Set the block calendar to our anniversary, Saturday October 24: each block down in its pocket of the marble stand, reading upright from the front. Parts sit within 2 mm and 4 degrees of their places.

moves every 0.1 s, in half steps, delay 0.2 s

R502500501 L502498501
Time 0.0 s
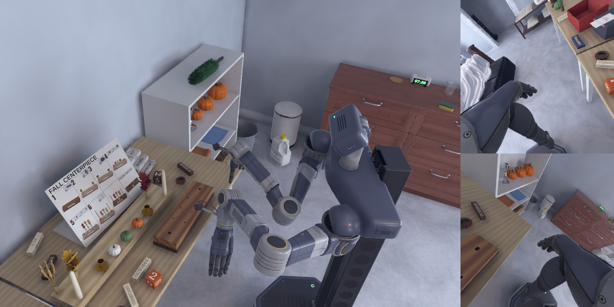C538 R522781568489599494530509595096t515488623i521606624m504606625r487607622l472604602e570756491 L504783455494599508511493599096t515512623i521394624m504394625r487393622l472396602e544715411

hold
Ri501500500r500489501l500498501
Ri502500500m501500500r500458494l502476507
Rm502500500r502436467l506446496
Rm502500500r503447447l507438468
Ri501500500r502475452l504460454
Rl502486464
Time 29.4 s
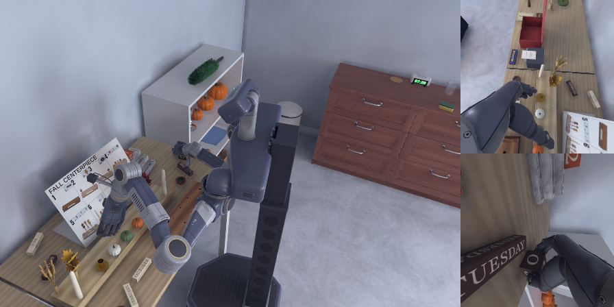C538 R455828656518571568403500525043t515519624i524576625m506576625r490543556l478542551e537812583 L403756475455576547502449586096t515512623i521394624m504394625r487393622l472396602e472732420

Rt500497500i500504500m500504500
R502500501t500491500i500507500m500508500r500499502l500499501
Rt500487500i500511500m500511500r501497503l501498505
Rm500508500r500499505l500499503
Rt500494500r500499504l501498505
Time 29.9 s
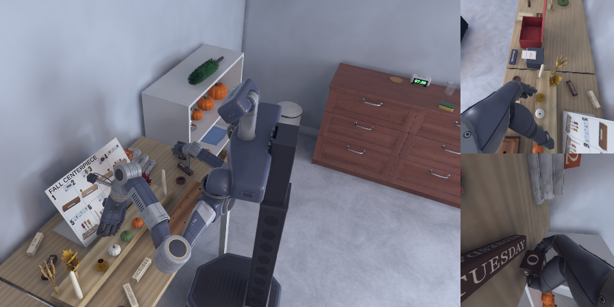C538 R455828656518571568403500525051t515515624i524580625m506581625r490543556l478542551e537812583 L403756475455576547502449586096t515512623i521394624m504394625r487393622l472396602e472732420

Rm500501500r500501505l500500503
R502500501r500499505
Rr500499504l500500502
Rr500499503
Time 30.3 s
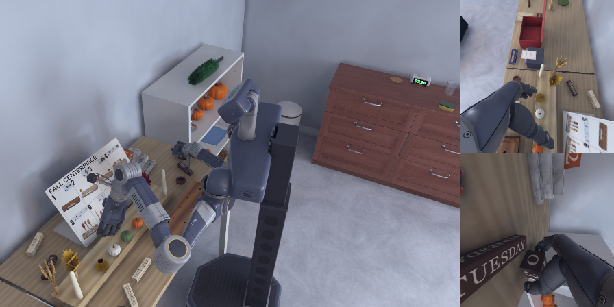C538 R455828656518571568403500525070t515504624i524589625m506589625r490541561l478540556e537812583 L403756475455576547502449586096t515512623i521394624m504394625r487393622l472396602e472732420

hold
Rl501500501
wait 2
R502482496l500499501
R499464491
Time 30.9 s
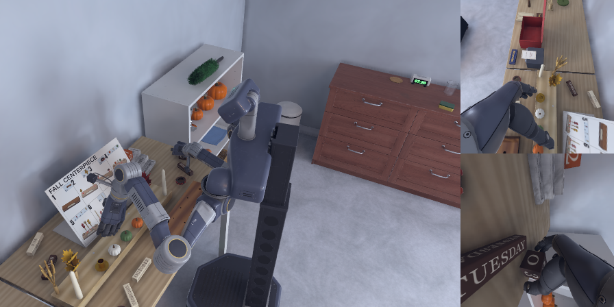C538 R455828656518571568403500525070t515504624i524589625m507589625r490540566l479540559e537812583 L403756475455576547502449586096t515512623i521394624m504394625r487393622l472396602e472732420

R500460489498492499500
R501466492496484498500
R503476497494476498500
R506484502493468495500
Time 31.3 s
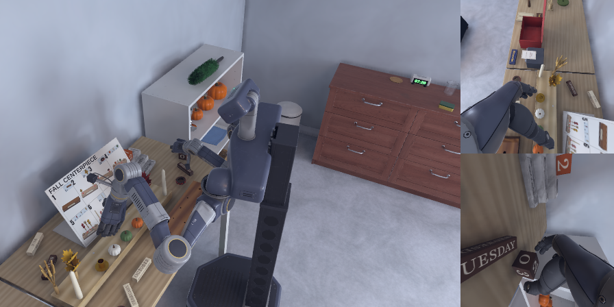C538 R455821654516571568402501521070t515504624i524589625m507589625r490540566l478539560e536813584 L403756475455576547502449586096t515512623i521394624m504394625r487393622l472396602e472732420

R507486503491464494500
R507484503491464496500
R506484502491464496500
R506484502493464497500
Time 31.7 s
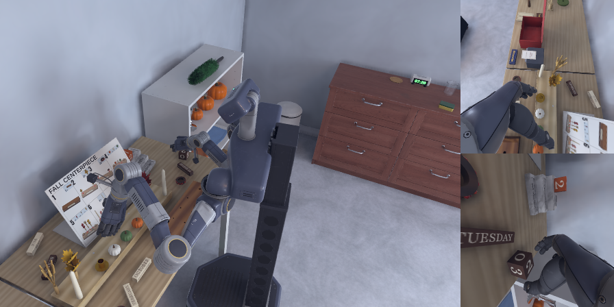C538 R455818654502575566400505497070t515504624i524589625m507589625r490540566l478539560e535813584 L403756475455576547502449586096t515512623i521394624m504394625r487393622l472396602e472732420

R505484504493464497500
R507484505491466494500
R507486505491466494500
R507486505491464496500
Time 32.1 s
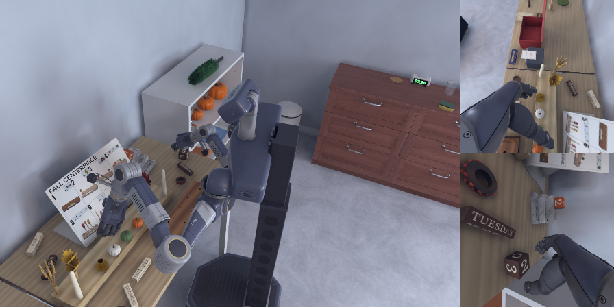C538 R455814654486579560405507470070t515504624i524589625m507589625r490540566l478539560e530813588 L403756475455576547502449586096t515512623i521394624m504394625r487393622l472396602e472732420

R509486506491464496500
R510486506491466494500e474494554
R510488508491466494500
R511490509491466494500
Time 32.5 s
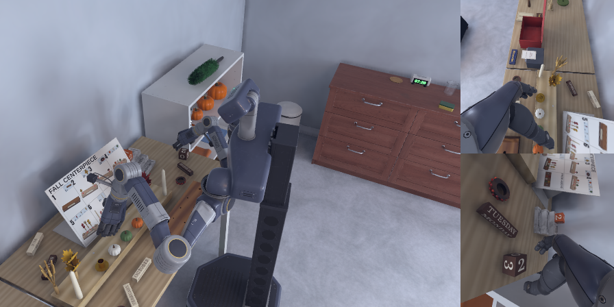C538 R456811655474583550417507445070t515504624i524589625m507589625r490540566l478539560e523813597 L403756475455576547502449586096t515512623i521394624m504394625r487393622l472396602e472732420

R510496508491464494500
R509504510491464494500
R507510509491466496500
R506512507491466496500
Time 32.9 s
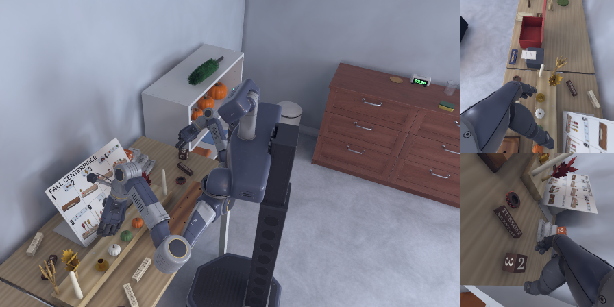C538 R458810656466587537435506424070t515504624i524589625m507589625r490540566l478539560e518811608 L403756475455576547502449586096t515512623i521394624m504394625r487393622l472396602e472732420

R503512503493466495500e510484545
R502512505493466495500e531482556
R505510504493472497500e533482552
R503508503494478498500e525482540
